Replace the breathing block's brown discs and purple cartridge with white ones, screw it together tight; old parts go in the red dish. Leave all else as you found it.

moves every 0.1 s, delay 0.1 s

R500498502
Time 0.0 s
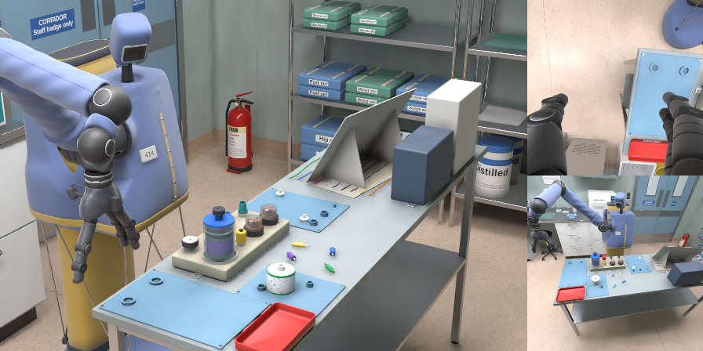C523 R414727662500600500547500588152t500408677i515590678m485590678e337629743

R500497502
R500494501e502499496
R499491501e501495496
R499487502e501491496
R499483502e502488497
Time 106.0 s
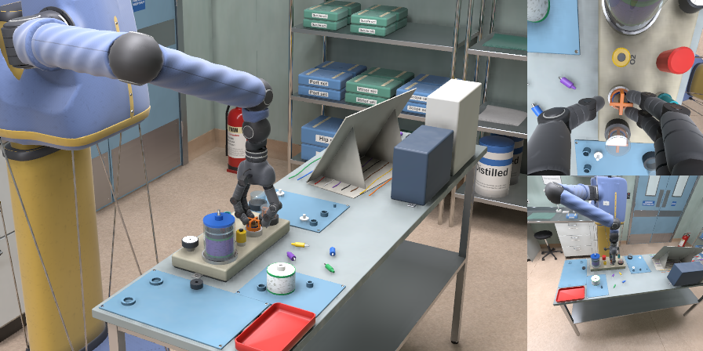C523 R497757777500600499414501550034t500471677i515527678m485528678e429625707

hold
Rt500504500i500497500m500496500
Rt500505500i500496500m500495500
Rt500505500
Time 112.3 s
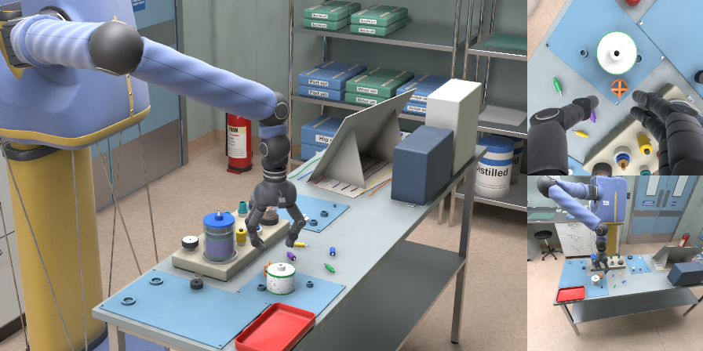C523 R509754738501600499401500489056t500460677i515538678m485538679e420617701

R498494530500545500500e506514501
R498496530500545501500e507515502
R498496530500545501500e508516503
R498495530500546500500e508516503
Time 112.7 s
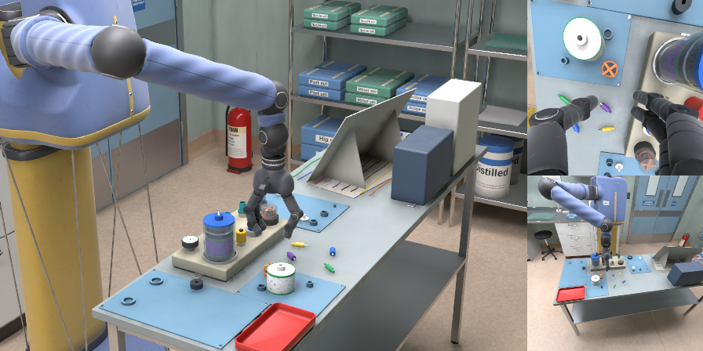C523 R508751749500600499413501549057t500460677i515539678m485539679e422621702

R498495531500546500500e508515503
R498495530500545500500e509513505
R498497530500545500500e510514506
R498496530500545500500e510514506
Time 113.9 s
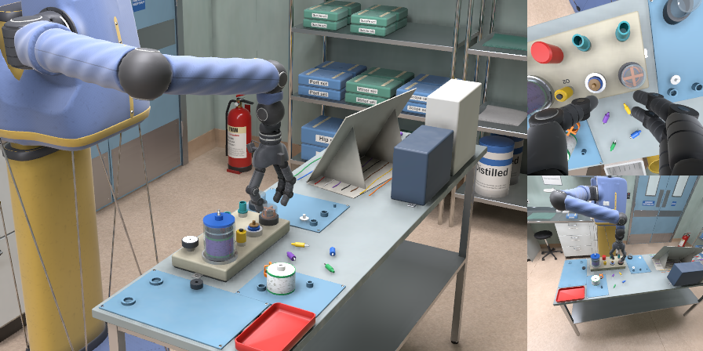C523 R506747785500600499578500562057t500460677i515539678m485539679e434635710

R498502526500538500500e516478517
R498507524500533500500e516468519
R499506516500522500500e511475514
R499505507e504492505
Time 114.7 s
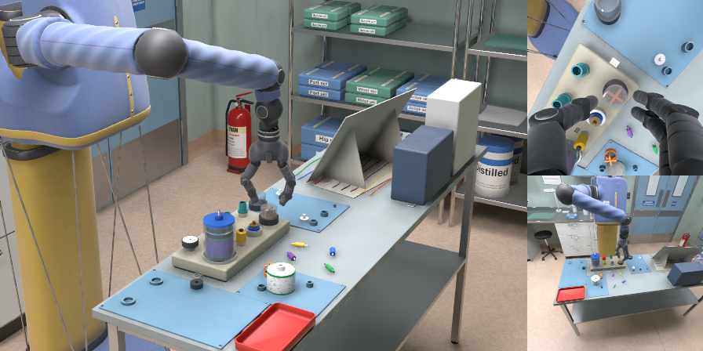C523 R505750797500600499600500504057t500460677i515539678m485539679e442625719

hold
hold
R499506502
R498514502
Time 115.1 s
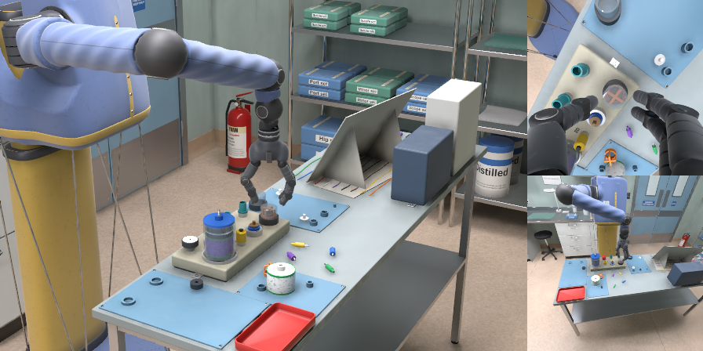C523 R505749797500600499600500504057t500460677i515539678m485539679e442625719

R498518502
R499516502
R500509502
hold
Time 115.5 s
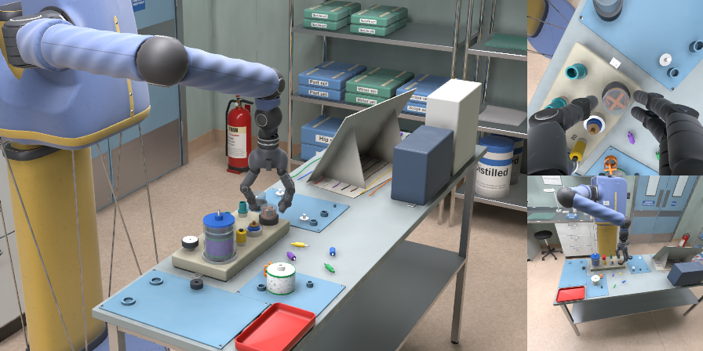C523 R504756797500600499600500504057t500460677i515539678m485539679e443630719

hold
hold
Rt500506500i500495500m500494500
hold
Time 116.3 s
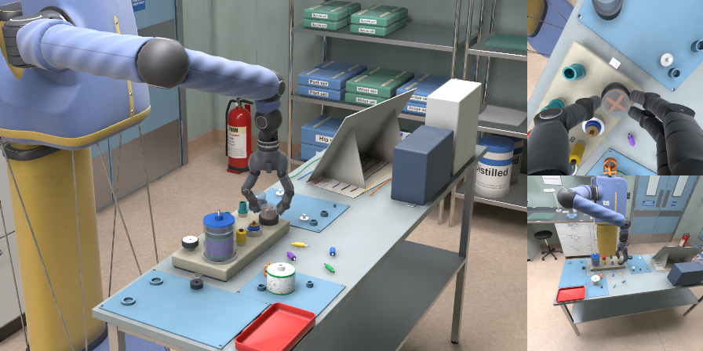C523 R505757797500600499600500504044t500467677i515533678m485532679e443631719

Rt500500499i500495500m500499499
Rt500508498i500496499m500494498
Rt500521493i500487496m500485495
Rt500532487i500479492m500476492
R500498501500489500500t500535485i500476491m500473491
R500498501500469500500e503490505
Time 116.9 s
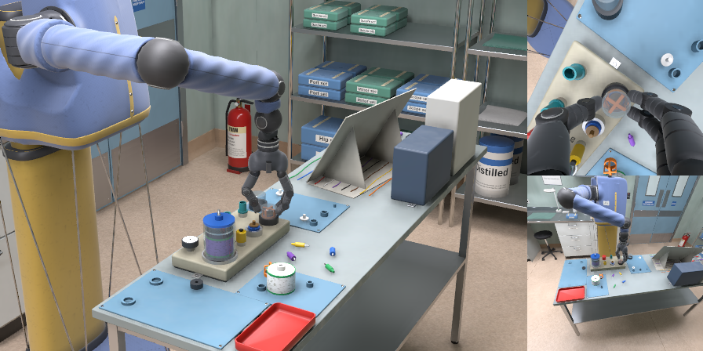C523 R504757797500600499600500505038t500469676i515530678m485530678e443631719

R500498501500454500500t500533486i500476492
R500498501500448500500e503482506
R500498501500447500500
R501497501500447500500
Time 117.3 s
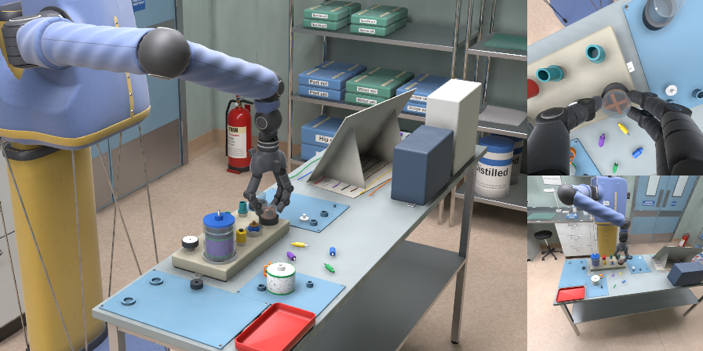C523 R505757797500600499577500564038t500469676i515529678m485530678e444625721

R501498501500448500500e504483508
R501498502500448500500
R501498502500448500500
R501498502500448500500e505483511
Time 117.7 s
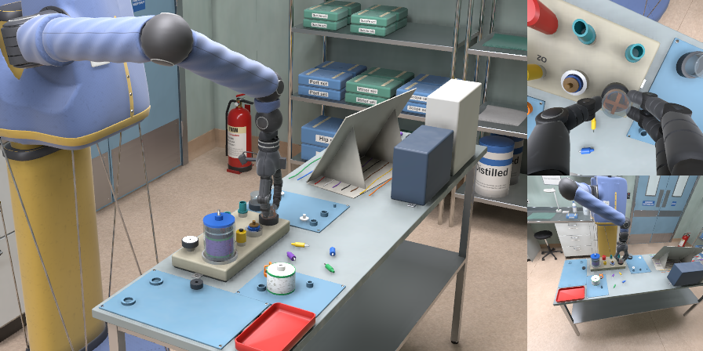C523 R505757796500600499513501599038t500469676i515529678m485530678e445618724

R501498502500448500500
R500498503500448500500
R500498503500447500500e504482511
R500498503500447499500
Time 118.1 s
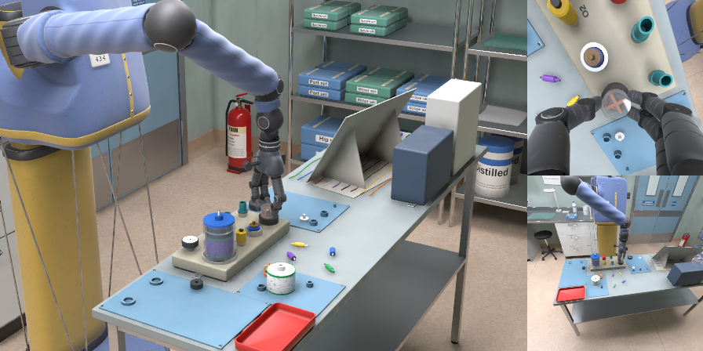C523 R505757796500600499442501581038t500469676i515529678m485530678e447611728

R500497503500448500500e505481514
R500497503500448500500
R500498503500448500500e505482515
R499497503500448500500
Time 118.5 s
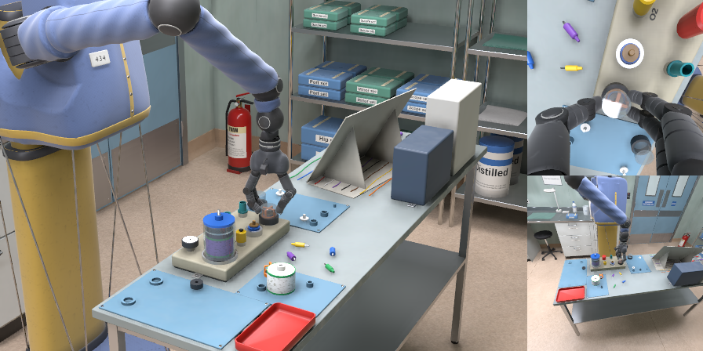C523 R505757797500600499402500520038t500469676i515529678m485530678e449603734

R499497503500448500500e505482517
R499498503501448500500
R499498503501448500500e504483517
R498497502500448500500
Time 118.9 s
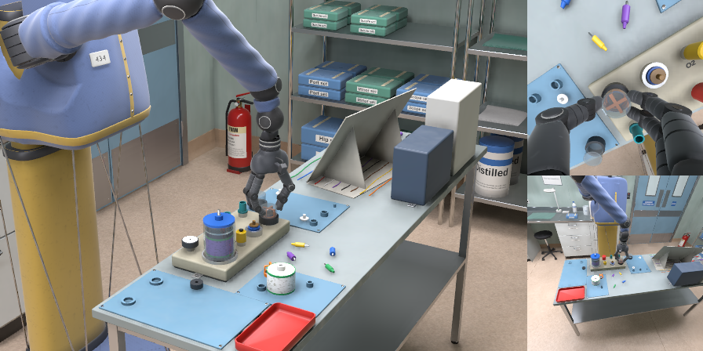C523 R506757797500600499415500448038t500470676i515529678m485530678e451595741

R498497502500448500500
R498498502500447500500e505484520
R498497502500446500500
R498497502500446500500e505484524
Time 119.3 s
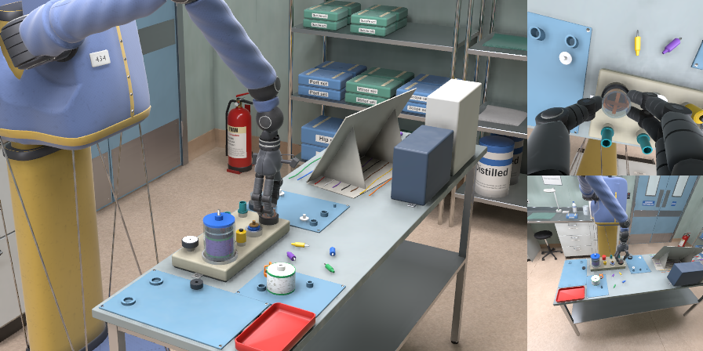C523 R505757797500600499474499403038t500470676i515529678m485530678e452587750

R498497501501446500500
R498497501501447500500
R498498501500448500500e504492515
R498498501500455500500e502497507
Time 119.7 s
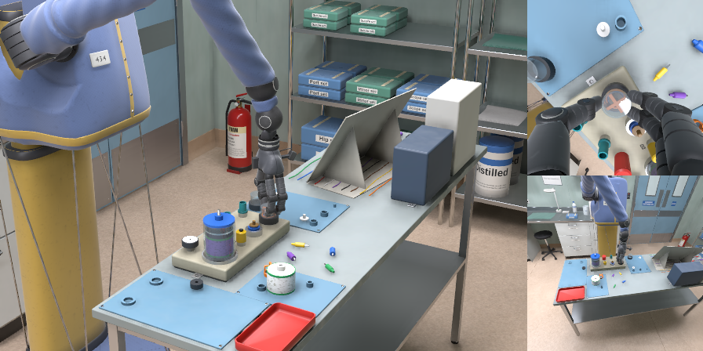C523 R505757798501600499549499413038t500470676i515529678m485530678e454580759

R499497501500474500500
hold
R499498501
hold
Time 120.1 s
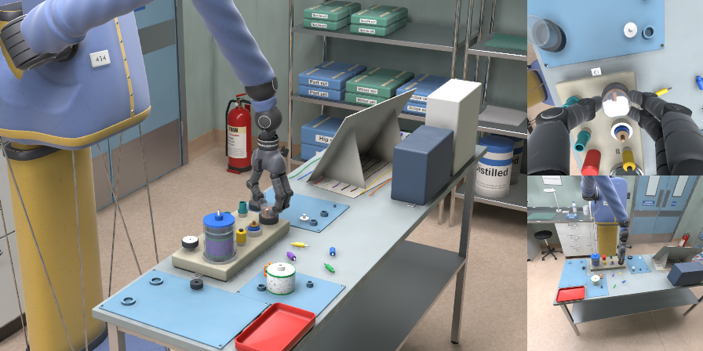C523 R505757797501600499574499433038t500470676i515530678m485530678e454579762

Rt500522493i500484495m500482495e500505494
R499498501500502501500t500505499i500496499m500496499e499508489
R499498501500503501500t500499500i500501500m500501500e499510485
R499498501500504500500t500498500i500502500m500502500e498511484
R500498501500510500500t500497500i500503500m500503500e498512483
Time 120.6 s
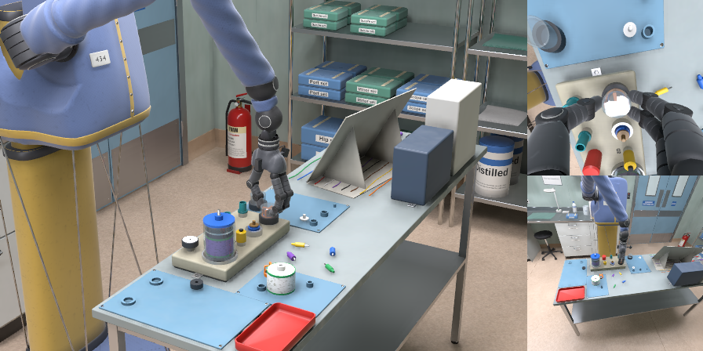C523 R505756797500600499573499432041t500468677i515531678m485532678e454580759

R500499501500527500500t500497500i500503500m500503500
R500499502500544500500t500497500i500503500
R500500502500552500500
R501499502500552500500e492541459
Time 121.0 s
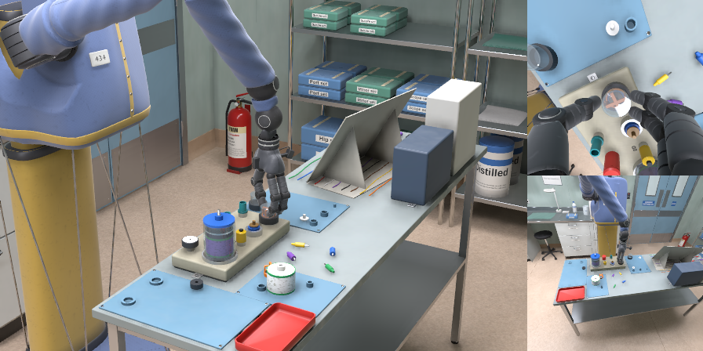C523 R505756797500600499545499410047t500465677i515534678m485535678e452586751

R501499502499551500500t500499500e490550453
R500500500499551500500
R500499501499551500500
R500499502500552500500
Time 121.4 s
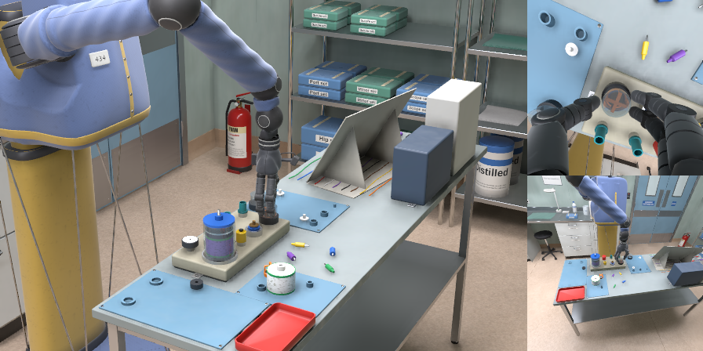C523 R505756797500600499472499404050t500463677i515535678m485535678e449601735

R500499502500553500500
R500499501499552500500e497520488
R500499501499551500500
R500499501499551500500e497519490
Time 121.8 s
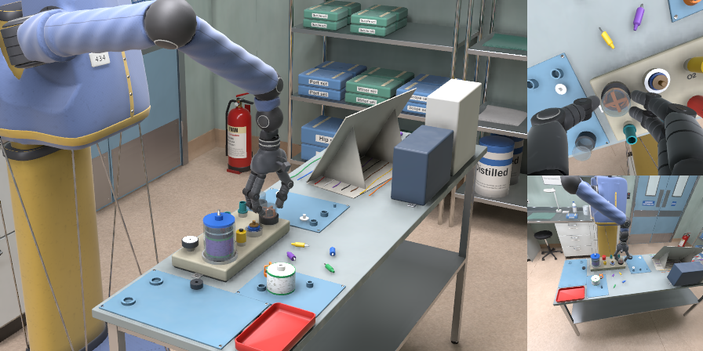C523 R505756797500600499414500449050t500463677i515535678m485535678e447610729

R499500501500551500500
R500499501500551500500e496516491
R499499500500551500500
R500498501499550500500
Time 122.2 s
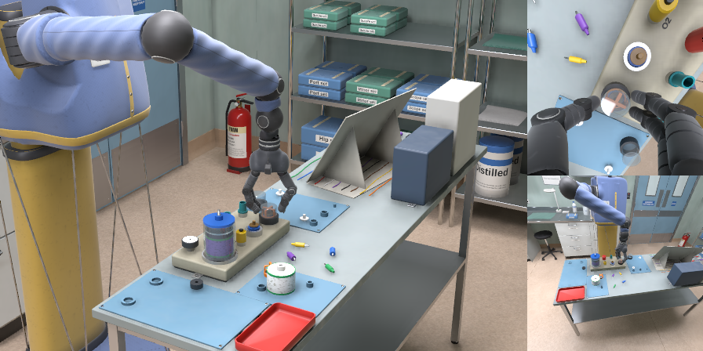C523 R505757797500600500402500520050t500463677i515535678m485535678e445617724

R499499501499550500500
R499499501500549500500e499511497
R499499501500547500500e499505498
R499499501500546500500
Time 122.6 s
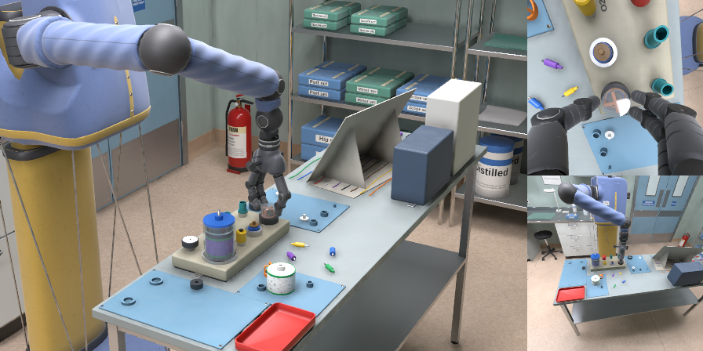C523 R505756797501600499440501580050t500463677i515535678m485535678e444623722

R499500502500548500500
R499499501500550500500e498516496
R499499501499551500500
R499498502499551500500
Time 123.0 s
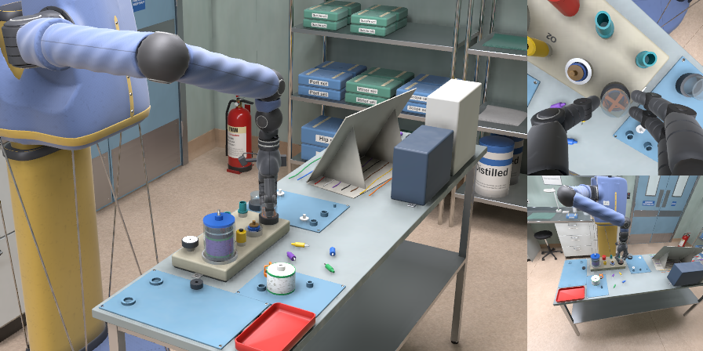C523 R505756797501600499504501600050t500463677i515535678m485535678e443628720

R499499502500551500500e496517494
R499499502500550500500
R499499501500536500500
R500498502500517500500
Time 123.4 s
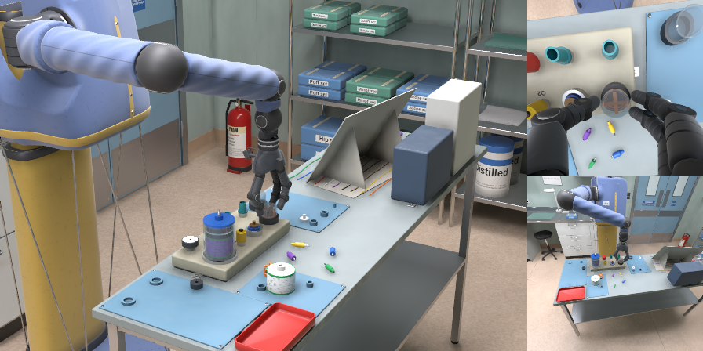C523 R505757797500600499570500571050t500463677i515535678m485535678e442634718

hold
hold
R500499502500498500500t500502500i500499500m500498500e501493501
R500499501500497500500t500505500i500495500m500494500e502488503
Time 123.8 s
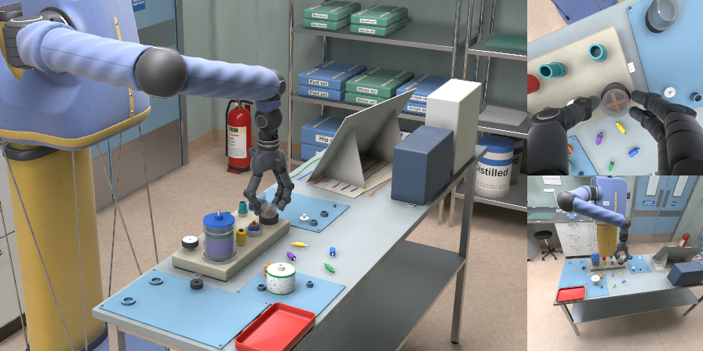C523 R505756797500600499580500560050t500463677i515535678m485535678e442636718

R500498501500496500500e502486503
R499499501500496500500t500501500i500495500m500494500e501489502
R499498501500497500500t500499500i500495500m500499500e501493502
R499499501500494500500t500502499i500499500m500498499e501499502
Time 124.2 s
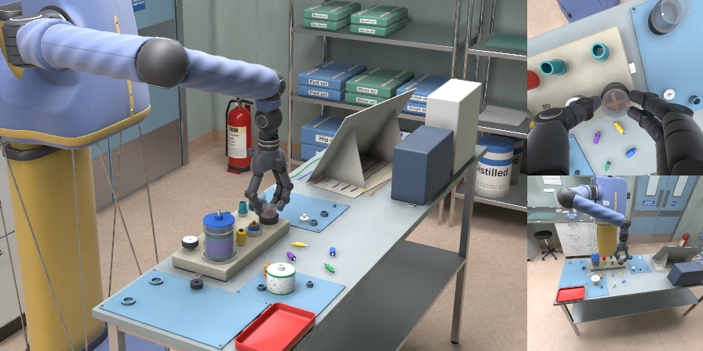C523 R505756797500600499577500564043t500466677i515531678m485531679e443630719

R500499501500478500500t500510498i500495499m500493498
R500499501500461500500t500519495i500489497m500486496e503489505
R500498501500451500500t500523493i500484495m500482495
R500498502500449500500
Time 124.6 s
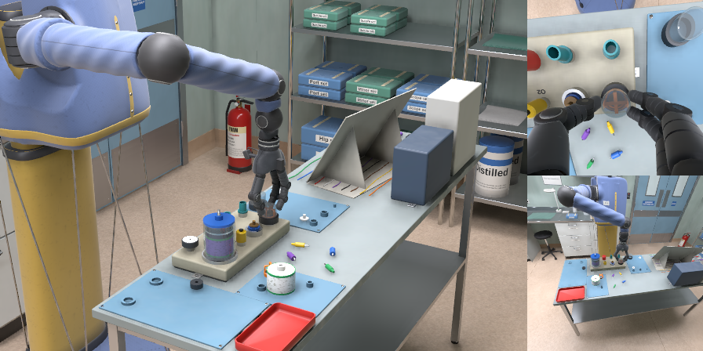C523 R505756797500600499555501584040t500468676i515530678m485531678e444627720

R500498502500451500500t500522493i500483495m500481495
R500498502500453500500e501494502
R500498502500454500500
R500498502500453500500
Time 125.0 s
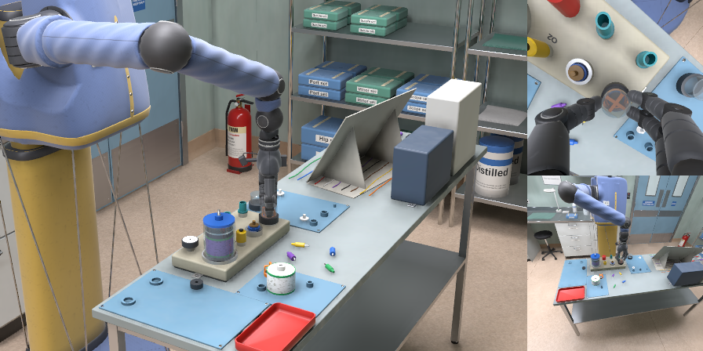C523 R505756797500600499487501599039t500468676i515529678m485530678e445622722

R500498502500451500500e503485507
R500498502500450500500
R500498502500449500500e503483508
R500498502500448500500
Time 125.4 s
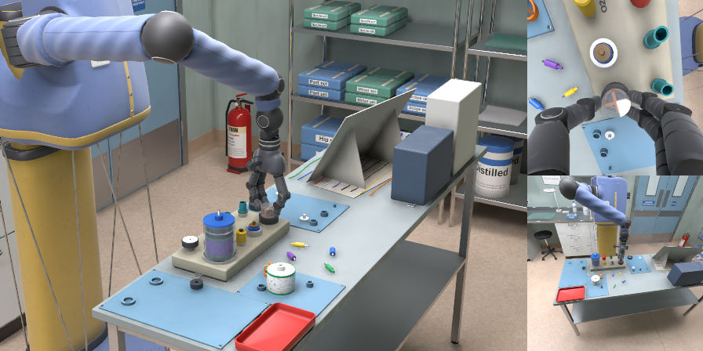C523 R505756797500600499427501568039t500468676i515529678m485530678e446616725

R500498502500448500500e504482511
R500498502500448500500
R499498503500447500500e504482512
R499498502500447500500
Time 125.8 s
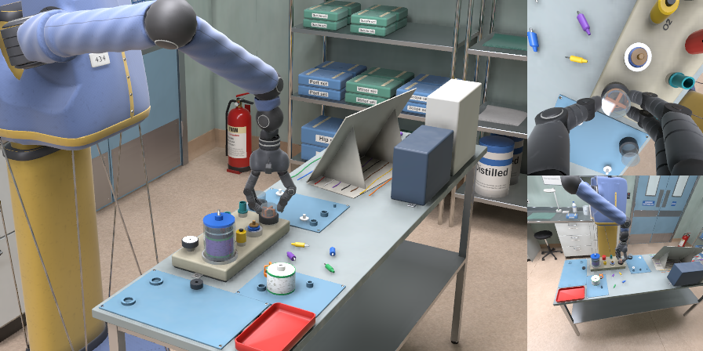C523 R505756797500600499400500500039t500468676i515529678m485530678e447609730

R499498502500447500500e504482513
R499498502500447500500
R499498502500447500500e505482516
R499498502500447500500
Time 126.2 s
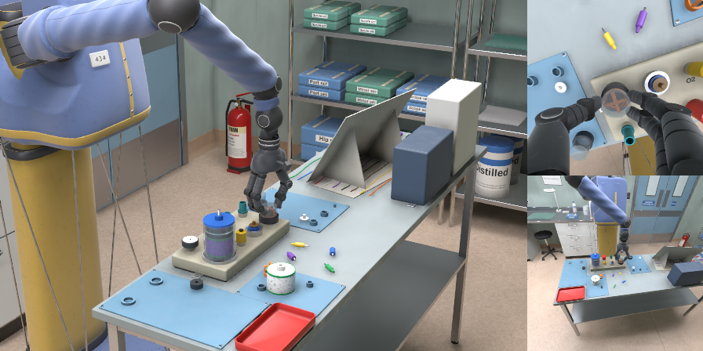C523 R505756797501600499428500431039t500468676i515529678m485530678e449600736

R499498502500447501500
R498498502500447501500e504483517
R498498501501447500500
R498498501501447500500e504483518
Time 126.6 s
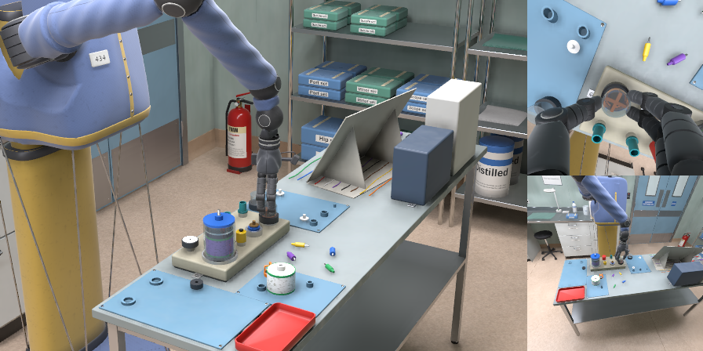C523 R505756797500600499496499400039t500469676i515530678m485530678e451593743

R498498501500447500500
R498498501500450500500
R499498501500468500500
R499498501
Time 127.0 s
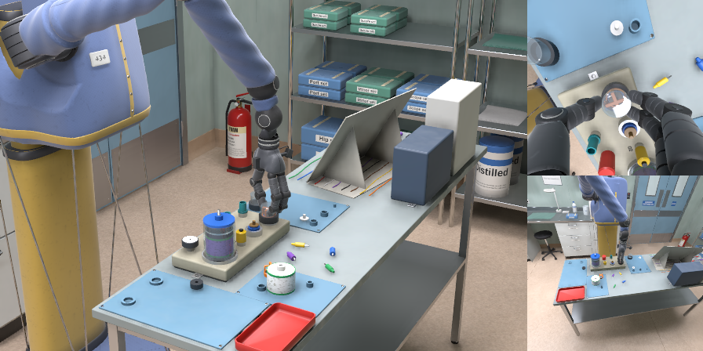C523 R505756797500600499565499424039t500469676i515530678m485530678e452585751

R499498501500498500500
Rt500519494i500485496m500483495
Rt500521493i500483495m500482494
R500499502500500500500
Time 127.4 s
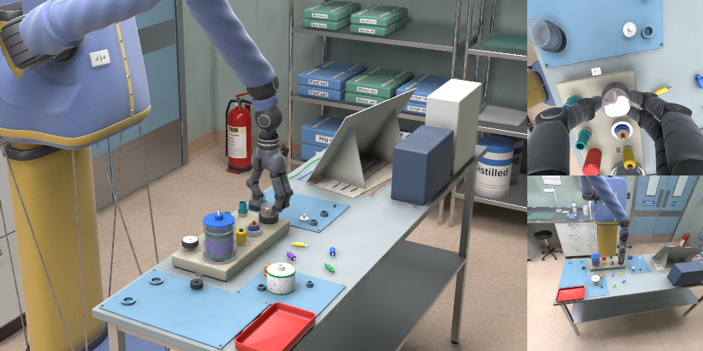C523 R505756797501600499573499432039t500469676i515530678m485530678e452584752

hold
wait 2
R499498501500502500500t500518494i500486496m500484496e499506493
R499498501500503500500t500508498i500494499m500493499e498510488
R499498501500504500500t500499500i500501500m500501500e498512486
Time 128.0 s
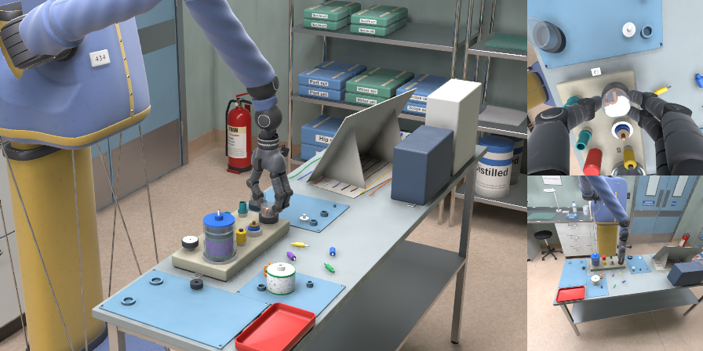C523 R505756797501600499572499431039t500469676i515530678m485530678e452585751

R499498501500507500500t500498500i500502500m500502500e497517482
R499499502500523500500t500497500i500503500m500503500e494531469
R500499502500540500500t500497500i500504500m500503500
R500499501500550500500t500497500m500503500
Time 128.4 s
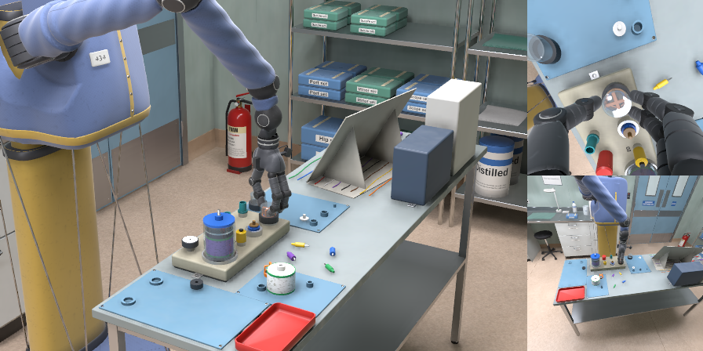C523 R505756798501600499555499416045t500466677i515533678m485534679e451591743

R501499502500551500500
R500499502500551501500
R501499502499552500500t500499500m500500499
R501499501499552500500e498520488
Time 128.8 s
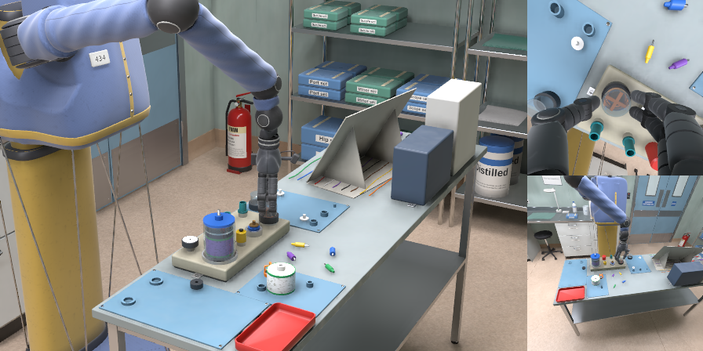C523 R505756797500600500484500401050t500463677i515535678m485536679e448601734

R500500501499552500500
R500499501500551500500
R500499501500551500500e496521488
R500499500499551500500
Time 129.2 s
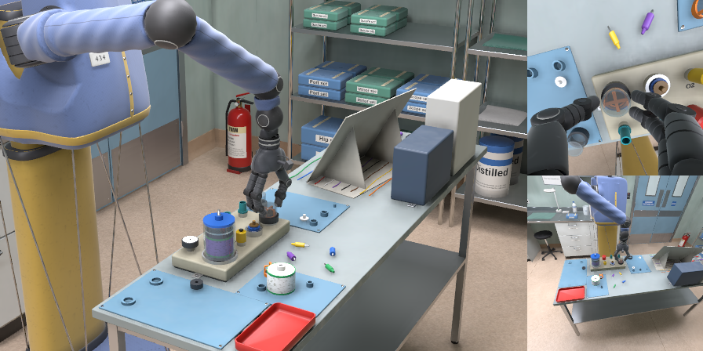C523 R505756797500600500421500438050t500463677i515535678m485535678e447609729

R500499501499552500500
R500499501500552500500e496518490
R500499500500552500500
R499499501499551500500
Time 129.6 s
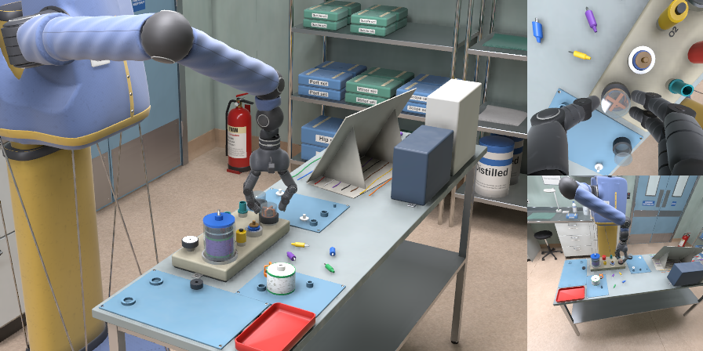C523 R505756797500600500400500508050t500463677i515535678m485535678e445617724

R499499501499550500500
R499499501500547500500e498509496
R499499501500546500500e499505498
R499499501499548500500
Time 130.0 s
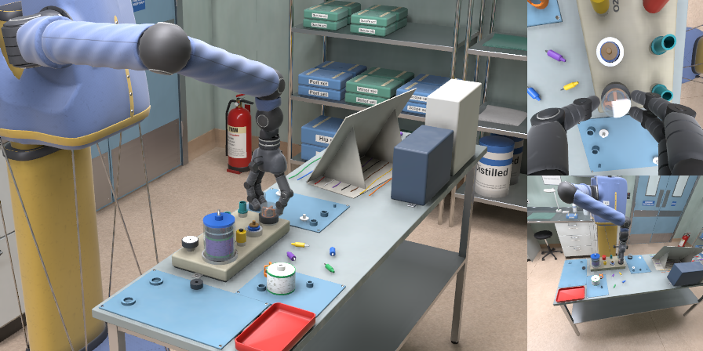C523 R505756796500600499429501571050t500463677i515535678m485535678e444623721

R499499501499551500500e498517495
R499499501500551500500
R499499501500551500500e497516495
R499499502500552500500
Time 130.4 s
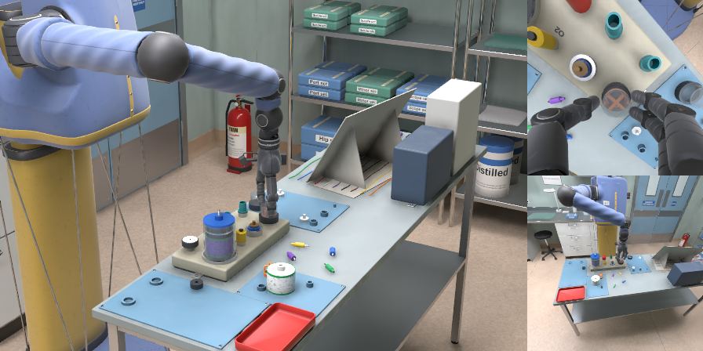C523 R505756796500600499494501600050t500463677i515535678m485535678e443628720

R499499502500552500500
R499499502500551500500e497517496
R499499502500551500500
R500498502499544500500
